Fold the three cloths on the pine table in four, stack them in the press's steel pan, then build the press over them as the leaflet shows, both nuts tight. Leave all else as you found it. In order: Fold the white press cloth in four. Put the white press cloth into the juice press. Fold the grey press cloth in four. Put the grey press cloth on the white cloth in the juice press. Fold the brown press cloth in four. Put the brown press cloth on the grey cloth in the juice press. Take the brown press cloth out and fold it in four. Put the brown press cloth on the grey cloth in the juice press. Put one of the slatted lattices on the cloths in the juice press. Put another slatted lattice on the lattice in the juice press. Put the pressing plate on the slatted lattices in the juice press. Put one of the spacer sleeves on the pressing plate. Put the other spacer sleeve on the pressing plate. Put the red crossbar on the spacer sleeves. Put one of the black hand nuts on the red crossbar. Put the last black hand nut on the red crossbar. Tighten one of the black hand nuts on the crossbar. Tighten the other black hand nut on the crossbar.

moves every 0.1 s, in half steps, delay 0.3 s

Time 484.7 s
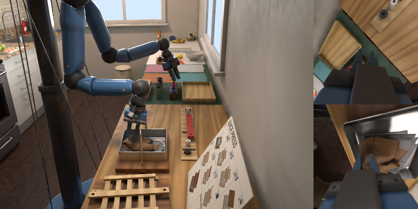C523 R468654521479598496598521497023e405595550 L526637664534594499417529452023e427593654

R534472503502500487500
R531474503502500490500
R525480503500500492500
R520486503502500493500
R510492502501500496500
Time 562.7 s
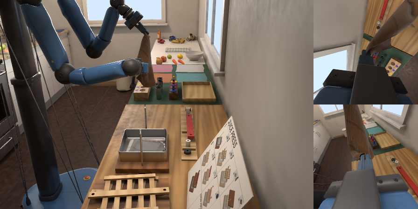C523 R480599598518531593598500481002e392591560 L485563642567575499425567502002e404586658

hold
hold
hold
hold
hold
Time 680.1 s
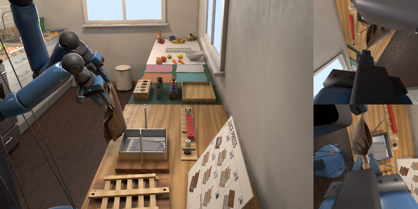C523 R444610512531584545595470490024e356596469 L445594537551581530414550511002e366594562

R502500473520494506510
R505500473521492505500
R506500477523492506503
R507498485522492509500
R507500490521492510500
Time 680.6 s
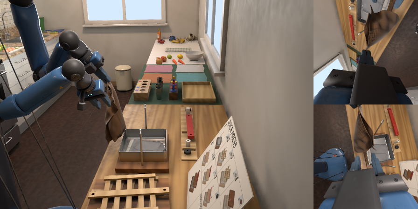C523 R445610507526578557596475491034e356596468 L445594537551581530414550511002e366594562

R509502492520492512500
R510502493521492513504
R513504493521492513500
R514506495518492513500
R514506497517494512500
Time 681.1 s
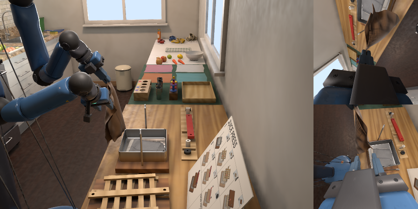C523 R447610503513566574599486495041e362595466 L445594537551581530414550511002e366594562

R513506499515494510503
R508504500511496509500
R507502502508498506500
R504502501506498503500
hold
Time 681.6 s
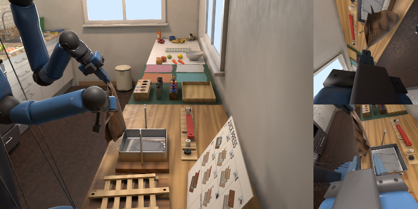C523 R451612502501553585600498500044e371593464 L445594537551581530414550511002e366594562

hold
hold
hold
hold
hold
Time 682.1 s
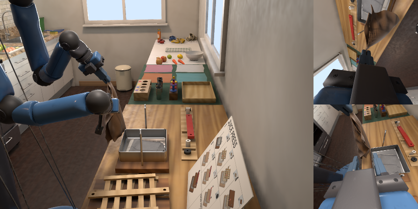C523 R451612502499550587600500501044e373593463 L445594537551581530414550511002e366594562

hold
hold
hold
hold
hold
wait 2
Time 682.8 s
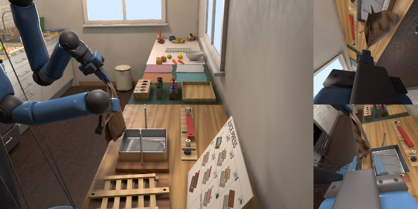C523 R451612502499550587600500501044e373593463 L445594537551581530414550511002e366594562

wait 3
R496494496500504500500 L501494499503504500500
R494490491500506500500 L501488499507508502500
R492486489500510500500 L501482496510512502500
R490482487500512500503 L503478494511514500500
R489480486500514500500 L506476494513516502500
R490480484500514500504 L507476496516518502500
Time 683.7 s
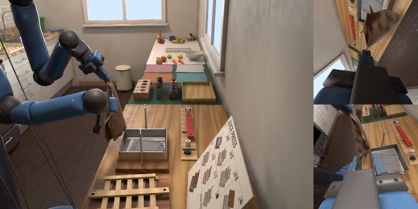C523 R451610501502550586600500498044e372593463 L445592537552580531414549516002e367594561

R490480484500516500500 L509478494516518502500
R490482487500516500505 L509480494514518500500
R492484489500514500500 L507482493516518502500
R492484489501514501500 L507482493514518503500
R490486490501514501500 L507484493514516503500
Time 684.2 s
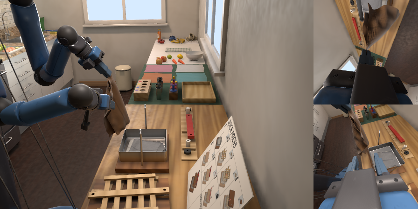C523 R448605497515551585599500483049e365595464 L447586535555577532418544536002e369593558

R492490491500514500500 L509488492515516505500
R493490493500512500500 L510490490515518505500
R490490493500510500500 L511492492514518506500
R492492491500510500500 L511492492514516506500
R493492493500510500500 L511492492514516506500
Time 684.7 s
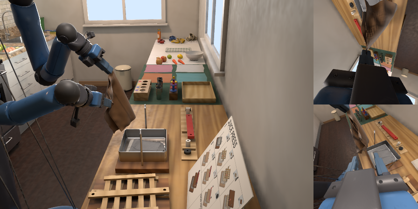C523 R446601494526551582595500470049e357596465 L449582533558574534424535555002e371591555

R492492494500510500500 L511492492515516507500
R492492494500510500500 L514494492515516507500
R492494494501510499500 L516494490514518506500
R493494496501510499500 L514494489513518507500
R493496496500510500500 L514496489514516506500
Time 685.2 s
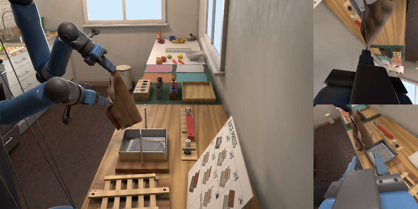C523 R443599492534551579592500461049e352596466 L453580531559573535432521570002e374590552

R494494497500510500500 L516496490514516506500
R494496497500510500500 L516496490514514506500
R494498497500508500500 L514498492511512506500
R496500499500506500500 L510500493507510504500
R497500500500504500500 L507498496506508503500
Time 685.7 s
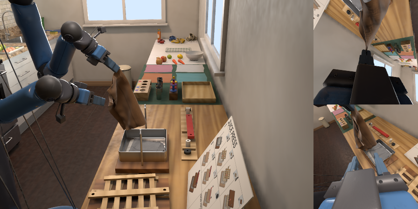C523 R442598490542550575587500451049e345596468 L458579528560572536444505583002e378588549

L503498497
hold
hold
hold
hold
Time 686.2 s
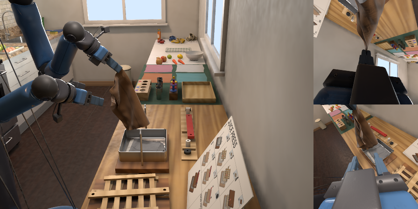C523 R441598490545550574586500448049e343596469 L459579527560572535449500586002e379587548

hold
hold
hold
hold
hold
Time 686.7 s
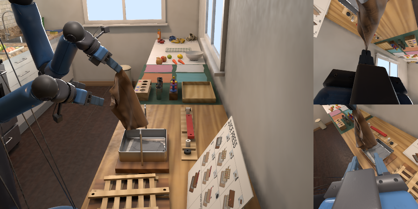C523 R441598490545550574586500448049e343596469 L459579526560572535449500586002e379587548

hold
hold
hold
hold
hold
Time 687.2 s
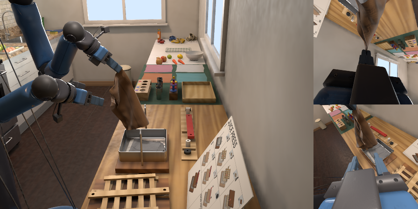C523 R441598490545550574586500448049e343596469 L459579527560572535449500586002e379587548

hold
hold
hold
hold
hold
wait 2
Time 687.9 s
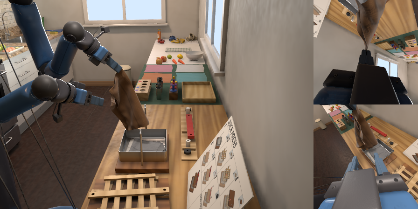C523 R441598490545550574586500448049e343596469 L459579527560572535449500586002e379587548

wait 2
R506504503504496499500
R513510504510492496500
R517512506514488495500 L501500499
R518514510519486493497
R520516514520482492500
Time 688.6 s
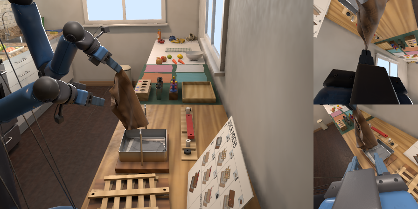C523 R442598491544548576587500450049e344596469 L459579527560572535449500586002e379587548

R519516520521482490500
R518514524521482490500
R514512526521480490496
R511508528521480490500
R512508530520482492496
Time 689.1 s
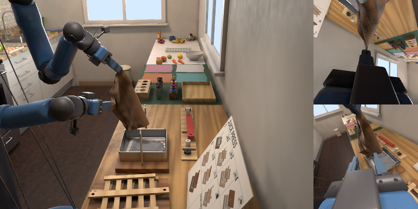C523 R447603495534529589593502464046e351596466 L460579526560572535449500586002e379587548

R511508531514488495500
R509508536507494499497
R506508538503498500500
R505506537
R504504530
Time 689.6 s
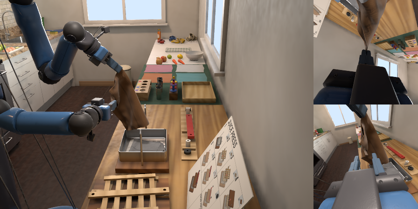C523 R451606504520511597598500480035e361595464 L460579526560572535449500586002e379587548

R502502523
R501502513
hold
hold
hold
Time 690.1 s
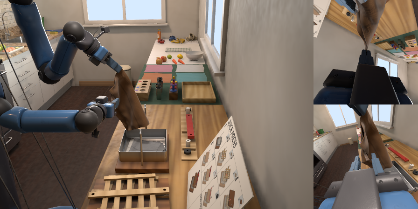C523 R452607512520511597598500480035e361595465 L459579526560572535449500586002e379587548

hold
R500498500
hold
hold
hold
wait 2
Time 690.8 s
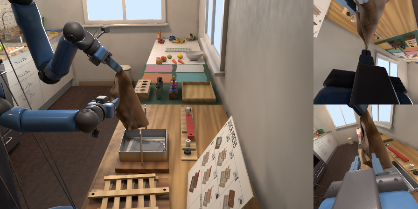C523 R452607512520511597598500480035e361595465 L459579526560572535449500586002e379587548

hold
R500500500500500500465
hold
hold
hold
hold
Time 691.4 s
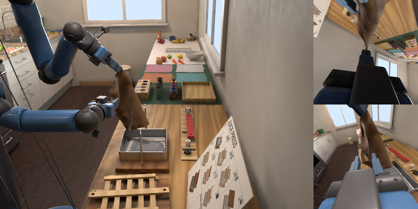C523 R452607512520511597598500480035e361595465 L459579526560572535449500586002e379587548

hold
hold
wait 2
R499496499496502499500 L497500500494498500500
R499490499492502497500 L494502503489496500500
R497486500490504496500 L493502504483492500500
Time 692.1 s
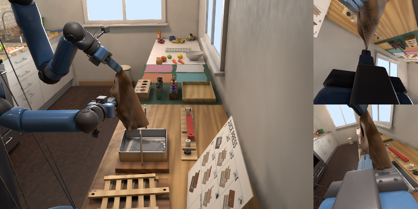C523 R452607512520511597598500480002e361595465 L459579526560572535449500586002e379587548

R497486500486504494500 L493502504480490500500
R496484499485506493500 L493502504477490500500
R497480497483506494500 L493502504473488498500
R497480497483506494500 L493502504472488499500
R497480497485506493500 L491502506473488501500
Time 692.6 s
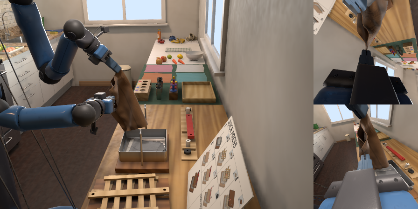C523 R452604511523518596597495477002e359596466 L458580527558576530444511582002e379588549

R497482497485506493500 L491502506473488501500
R497482497483506494500 L493502504473488498500
R497482497483506494500 L494502503473488498500
R497480497483506494500 L493502504475486500500
R499480496483506494500 L493502504473488501500
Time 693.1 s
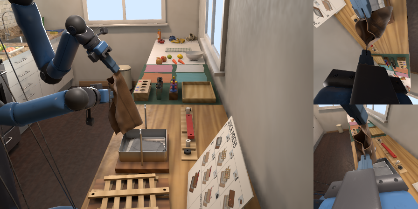C523 R451599510531533589595484473002e355596467 L456580528556582514435533568002e378589554

R499480496483506494500 L493502504472488499500
R497480497483508494500 L493502504473488498500
R497480497485508493500 L493500504475488500500
R497480497485506493500 L493500504475488500500
R497480497483506494500 L493500504473488498500
